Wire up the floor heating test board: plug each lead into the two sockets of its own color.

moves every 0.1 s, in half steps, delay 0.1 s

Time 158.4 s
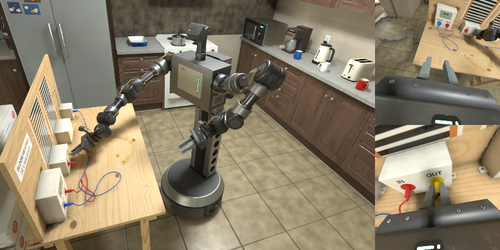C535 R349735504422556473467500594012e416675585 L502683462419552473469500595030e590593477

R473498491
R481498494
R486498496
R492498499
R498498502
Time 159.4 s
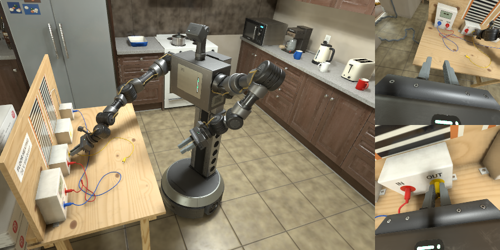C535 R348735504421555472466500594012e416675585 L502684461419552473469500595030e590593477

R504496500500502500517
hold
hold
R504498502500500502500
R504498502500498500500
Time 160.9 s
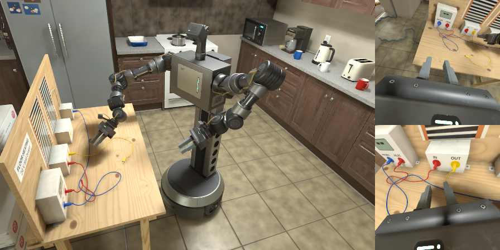C535 R382720509441555441429500570029e396669611 L502684461419552473469500595030e590593477

R593508511500458498500
R589510511500460498500
R585514510500460500500
R583514510500458500500
R579516510500458500500
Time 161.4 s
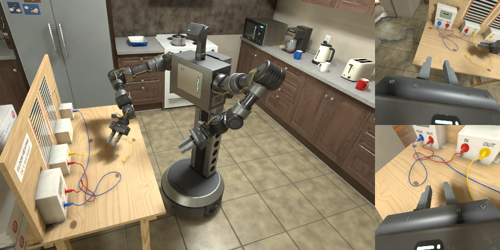C535 R405722512466555424408499540029e392666619 L502684461419552473469500595030e590593477

R577518509500460498500
R566530504502466498500
R549540494500474500500
R528546487500484500500
R510542485
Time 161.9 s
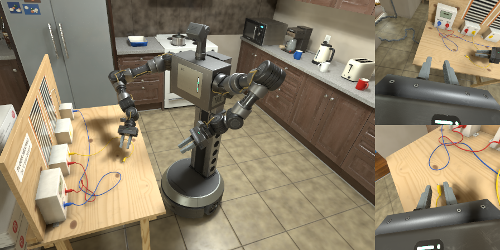C535 R422730513490556418401500511029e392670621 L502683461419552473469500595030e590593477

R501526490
hold
hold
hold
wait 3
R497514492
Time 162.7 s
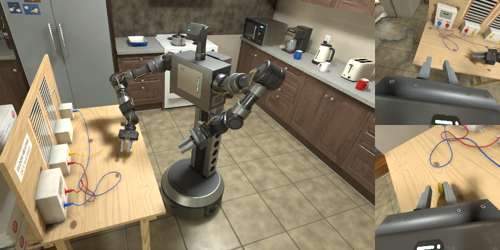C535 R422734511491556418401500510029e394673620 L502684461419552473469500595030e590593477

R496528485
R496536481
R496532481500498500500
R497528488
R499524494
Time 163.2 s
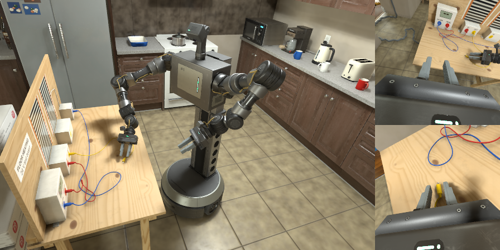C535 R421741507492556418400500510029e397677617 L502684461419552473469500595030e590593477

R498520496
R498518496
R500512498
hold
R500500500
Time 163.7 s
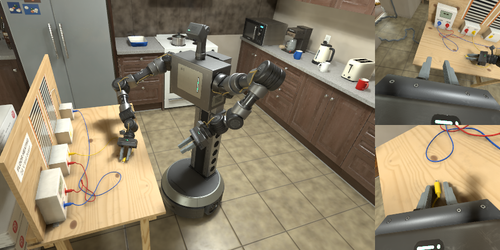C535 R421746506492556418400500509029e399680615 L502683461419552473469500595030e590593477

R500500500500500500470
hold
hold
hold
hold
hold
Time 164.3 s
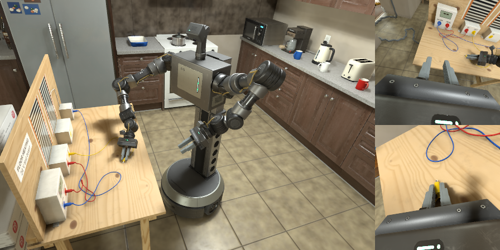C535 R421746506492556417400500509012e399680615 L502683461419552473469500595030e590593477

R500498500500502500500
R498480500500508500500
R496458502500514500500
R483436508500524500500e486468500
R470426518500530500500e481462506
R446428534500532500500
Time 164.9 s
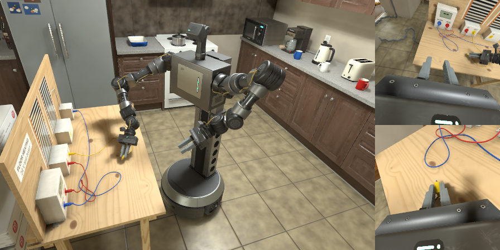C535 R420738507484556419402500519012e397677616 L502684461419552473469500595030e590593477

R426440547500530500500
R415448554500528500500
R413450556500528500500
R412456558500530500500
R410464560500532500500
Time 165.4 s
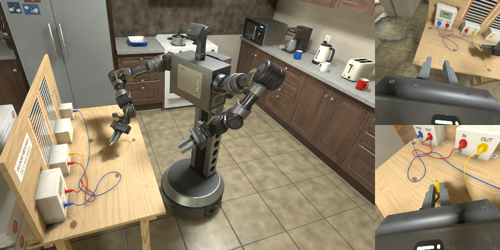C535 R401722518463556426411500545012e391669626 L502683461419552473469500595030e590593477

R406478561500534500500e487480539
R406492563502536500500e490488533
R406508563502538500500e495498528
R410522564500538500500
R412534562500538500500
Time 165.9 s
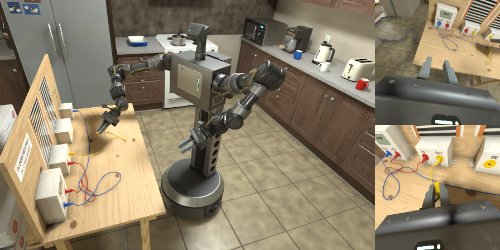C535 R377718535442556441428500570012e388665636 L502683461419552473469500595030e590593477

R416542560500538500500
R416548560500538500500
R421546557500536502500
R428542548502532500500
R436534532500524500500
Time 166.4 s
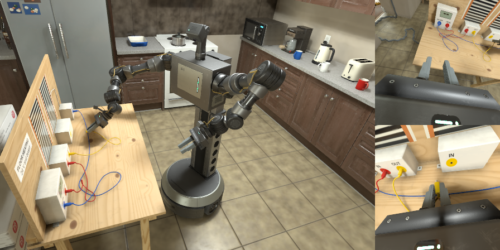C535 R355728550426556463456500590012e389670640 L502683461419552473469500595030e590593477

R442524513500514500500
R446516497500506500500
R453508488500502500500
R463506487
R479502491
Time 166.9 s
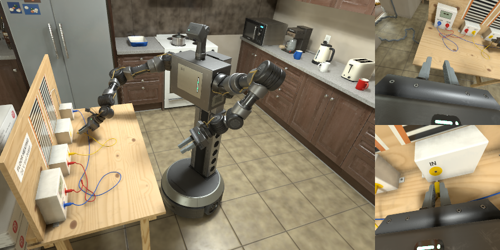C535 R340735553422556473467500594012e389671637 L502683461419552473469500595030e590593477

R492500497
hold
hold
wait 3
R492500499
R484500498
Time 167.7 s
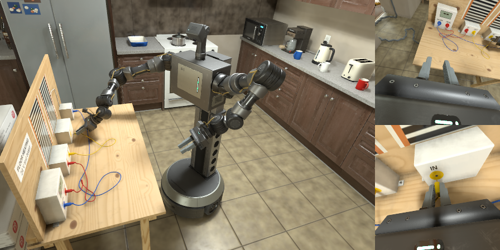C535 R337735552422556473467500594012e389671635 L502684461419552473469500595030e590593477

R482498496
R484498496
R483498494
R481500494
R477498491
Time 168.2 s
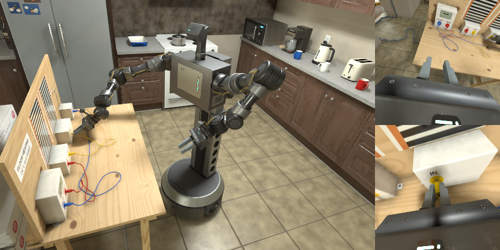C535 R333735551422556473467500594012e390671634 L502683461419552473469500595030e590593477

R473498491
R473498493
R481498494
R487498494
R494498497
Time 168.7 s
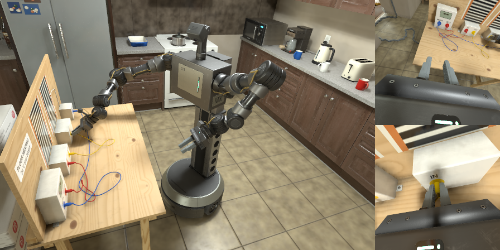C535 R331735551423557473467500594012e390671632 L503683462419552473469500595030e590593477

R500498500
R504498502
R506498503
hold
hold
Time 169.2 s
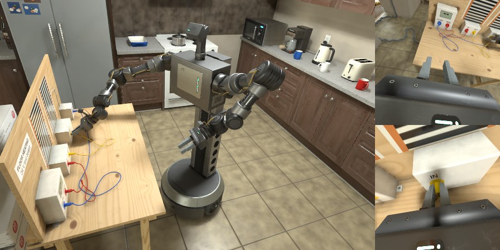C535 R331735551422556473467500594012e390671633 L502684461419552473469500595030e590593477

R506498501500500500518
hold
hold
hold
R500498502
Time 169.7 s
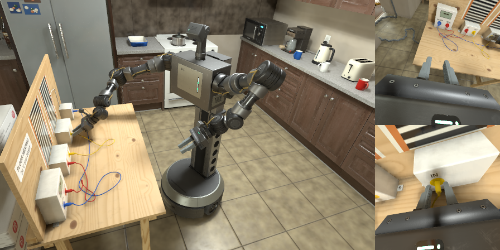C535 R332735551422556473467500594030e390671633 L502683461419552473469500595030e590593477

R511484505
R527464509
R544444515e491482525
R558430519
R568424522
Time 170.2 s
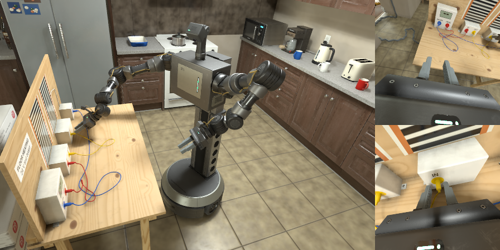C535 R337728553422556473467500594030e388669637 L502684461419552473469500595030e590593477

R568430524
R552448520
R535466512e504510482
R528476503e496482469
R526478503500500500500e486426462
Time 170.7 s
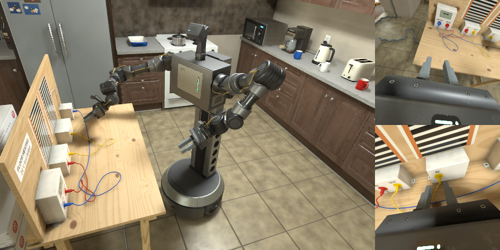C535 R352713558422556472467501594030e389670639 L502683461419552473469500595030e590592477

R526476505e483384456
R525476511e492372453
R529474514502502498500e500374448
R522476515e505398456
Re505444476
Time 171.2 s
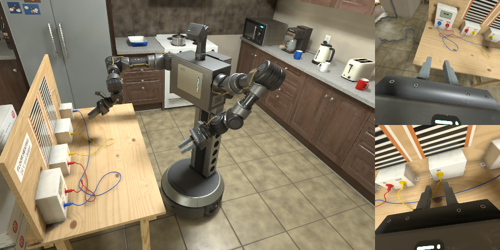C535 R359707559422555471466501594030e386645629 L502684461419552473469500595030e590593477

R502498504
hold
hold
hold
R502500500
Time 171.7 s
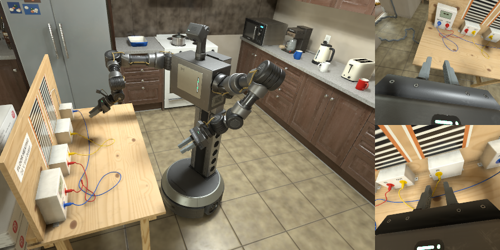C535 R360705561422556472467500594030e387638626 L502683461419552473469500595030e590593477

hold
hold
hold
hold
hold
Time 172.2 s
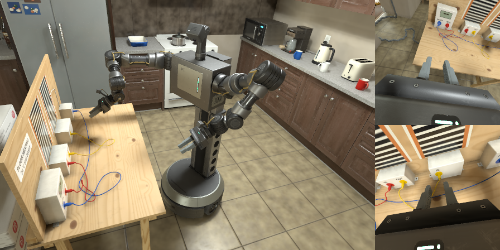C535 R360705561422556472467500594030e387638626 L502683461419552473469500595030e590593477

hold
hold
hold
hold
hold
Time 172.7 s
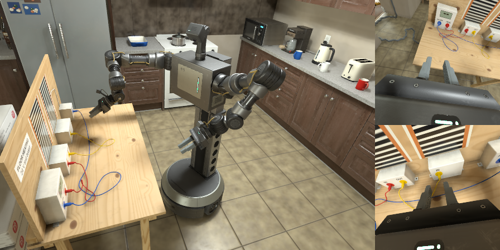C535 R360705561422556472467500594030e387638626 L502684461419552473469500595030e590593477

done
